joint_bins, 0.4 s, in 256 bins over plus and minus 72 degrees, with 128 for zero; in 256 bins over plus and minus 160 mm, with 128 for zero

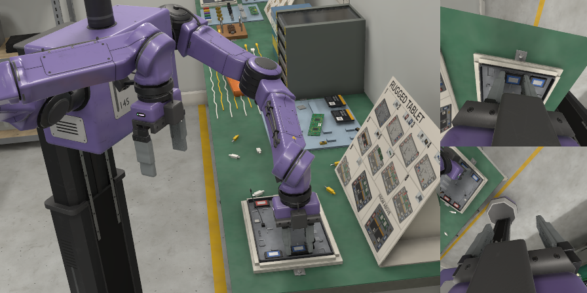R joints 153 66 48 128 -26 -110 89, 367 -249 333, 0 0 -100, 0 -100 0, 94. L joints 69 -1 93 56 -81 -97 30, 544 -46 37, 2 2 -100, -84 -54 -3, 37. Torso joints 813. Base. Camera 1003 -1065 882, -47 75 -46, 87 49 -8

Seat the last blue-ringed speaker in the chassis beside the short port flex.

128 129 128 129 128 128 128 255 129 129 128 130 129 127 130 89 128 128 128 128
